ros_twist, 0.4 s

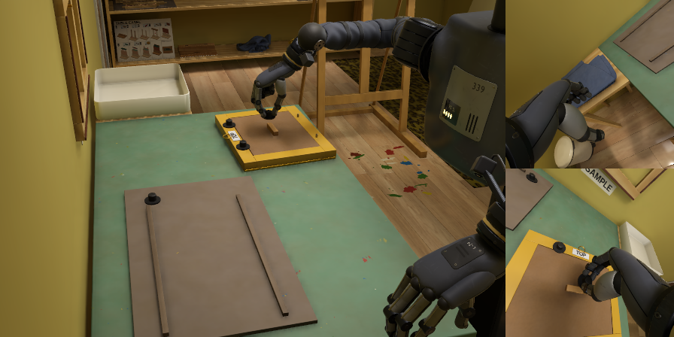R 327 -486 89, 1 0 -100, 93 -36 1, 12, tips 14 34 124, 24 62 126, 6 59 125, -10 42 56, -22 41 51. L 470 390 174, 1 -1 -100, -98 17 -1, 72, tips 15 -3 125, 21 -90 125, 4 -91 125, -12 -91 122, -28 -93 108. Camera 865 808 688, -31 -82 -48, -93 35 0

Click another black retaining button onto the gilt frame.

right_twist: {linear: {x: -0.199, y: -0.113, z: -0.008}, angular: {x: -0.02, y: -0.01, z: -0.26}}
right_gripper: {position: 0.000}
right_thumb: {thumb_x: 0.000, thumb_y: 0.000, thumb_z: 0.000}
right_index: {index_x: 0.000, index_y: 0.000, index_z: 0.000}
right_middle: {middle_x: 0.000, middle_y: 0.000, middle_z: 0.000}
right_ring: {ring_x: 0.000, ring_y: 0.000, ring_z: 0.000}
right_little: {little_x: 0.000, little_y: 0.000, little_z: 0.000}
left_twist: {linear: {x: 0.000, y: 0.000, z: 0.000}, angular: {x: 0.00, y: 0.00, z: 0.00}}
left_gripper: {position: 0.072}
left_thumb: {thumb_x: 0.000, thumb_y: 0.000, thumb_z: 0.000}
left_index: {index_x: 0.000, index_y: 0.000, index_z: 0.000}
left_middle: {middle_x: 0.000, middle_y: 0.000, middle_z: 0.000}
left_ring: {ring_x: 0.000, ring_y: 0.000, ring_z: 0.000}
left_little: {little_x: 0.000, little_y: 0.000, little_z: 0.000}
